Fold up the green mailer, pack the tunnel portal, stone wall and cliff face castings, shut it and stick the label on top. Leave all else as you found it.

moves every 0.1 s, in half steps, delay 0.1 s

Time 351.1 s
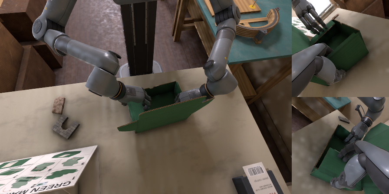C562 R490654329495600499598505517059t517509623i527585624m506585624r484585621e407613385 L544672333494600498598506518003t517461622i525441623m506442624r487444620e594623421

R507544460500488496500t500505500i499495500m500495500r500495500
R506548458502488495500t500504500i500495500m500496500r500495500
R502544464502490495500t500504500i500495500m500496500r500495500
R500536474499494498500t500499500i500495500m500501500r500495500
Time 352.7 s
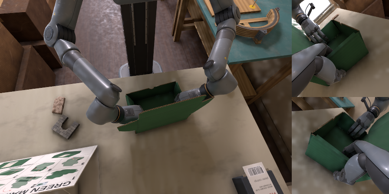C562 R489671318502600501596498528026t517528622i526569624m506571624r485569621e418615380 L544672333494600498598506518003t517462622i525441623m506443624r487444619e594623421

R495502498t501507499i499493499m500497500r500499500
R497502499501500497500t501507498i499492498m500496499r500498500
Rt501509498i499491498m500496499
Rt501509498i499491498m500496499r500498500
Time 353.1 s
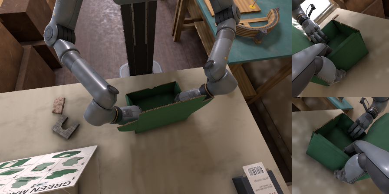C562 R488672317505600502596495528019t517531622i525566624m506568624r486568621e417615381 L544672333494600498598506518003t517462622i525441623m506443624r487444619e594623421

Rt501510497i499490498
Rt501512496i499490497m500496499r500498500
Rt501513496i499489497m500496499r500498499
Rt501514496m500496499r500498499
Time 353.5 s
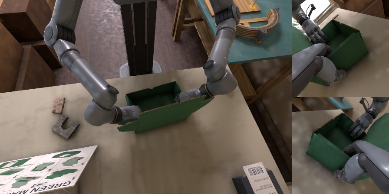C562 R488672317505600502596495528017t517532622i525565624m506566624r486566621e417615381 L544672333494600498598506518003t517462622i525441623m506443624r487444619e594623421

Rt502515496i499489497r500498500
Rt502516495i499489497m500496499r500499500 Lt505473487
Rt502517494i499488496m500496499r500499500
Rt502518494i499488496m500496499r500498500
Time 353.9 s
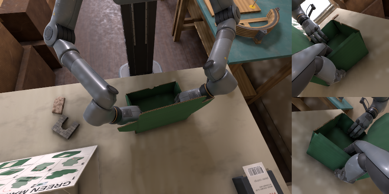C562 R488672317505600502596495528013t517534622i525562624m506563623r486564620e417615381 L544672333494600498598506518003t517462622i525441623m506443624r487444619e594623421

Rt503519493i499488496m500496499
Rt503519493m500496499r500498500 L500502500
Rt503520492i499488496m500496499r500498499
Rt503519493m500496499r500498499
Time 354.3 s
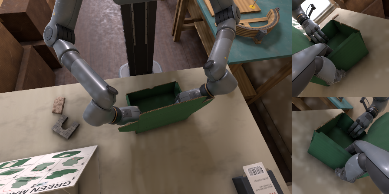C562 R488672317504600502596495528005t516537621i525558623m506560623r486562620e417615381 L544672333494600498598506518003t517462622i525441623m506443624r487444619e594623421

Rt503520492i499488496r500498500
Rt504522491i499487495m500496498
Rt504523490i499486495m500495498r500499500 Lt504479491i499511496m500507497r500502499
Rt504525489m500494498r500498500 Lt501493498i500504499m500502499r500501500
Ri499485494 Lt500501500i500499500m500499500r500499500
Rt505526488r500498499 Lt500501500i500499500
Rt505527487i499484493m500494497r500497499 Lt500501500i500498500m500498500r500498500
Lt500501499i500497500m500497500r500497500
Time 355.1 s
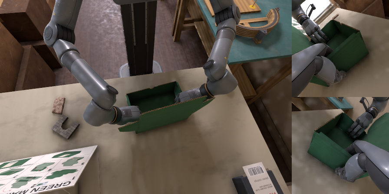C562 R488672317505600502596495528004t516538622i524557624m506558623r486559620e417615381 L544672333494600498598506518007t517465623i525440623m506442624r487443619e594623421

L500502500t500506499i501494500m500493500r499493500
Lt500514500i501487501m500488500r499487501
Lt501518501i501487501m500487501r499486501
Lt500511501i501492501r499490501
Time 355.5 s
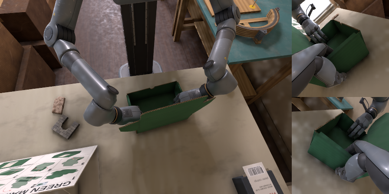C562 R488672317505600502596495528004t516538621i524557624m506558623r486559620e417616381 L544672333494600498598506518022t517471622i525433624m506434624r486436620e594623421

Lt500504501i500498501
R498500501 L499500498
Lt500499500i500501500r500499500
Rm500493497r500497499
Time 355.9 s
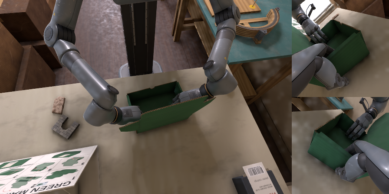C562 R488672317505600502596495528004t516538621i524558624m506559623r486559620e417616381 L544673333494600498598506518040t517482624i526425625m506426625r485426621e594623421

L500496500
L499476503
L499450503
L498420501
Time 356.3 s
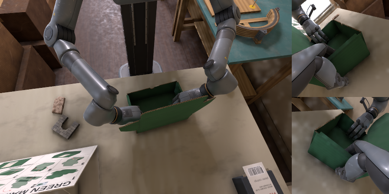C562 R488672317505600502596495528004t516538621i524558624m506558623r486559620e417616381 L544669334494600498598506518039t517481623i526426625m506426625r485425621e595622421

L498404501
L495422504
L492450506500496500500
R502500499 L484474514500488500500
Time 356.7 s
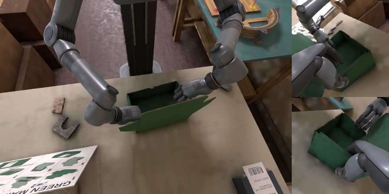C562 R488672317505600502596495528004t516538621i524558624m506558623r486559620e417616381 L543653334494600498598506519039t517481623i526426625m506426625r485425621e598619420

Rt505526488m500492496 L470488522501480502500
L458496529501472502500
L451496532498466501500
L446496532498464501500
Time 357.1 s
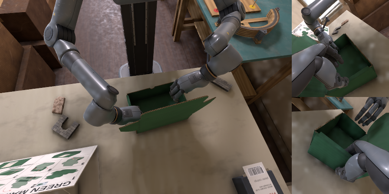C562 R488672317505600502596495528004t516538622i524557624m506558623r486559620e417615381 L537649338494600497594507533039t517481623i526426625m506426625r485425621e599621424

L446498530498462501500
L446498526498462501500
L445498524499462503500
L444500518499462503500
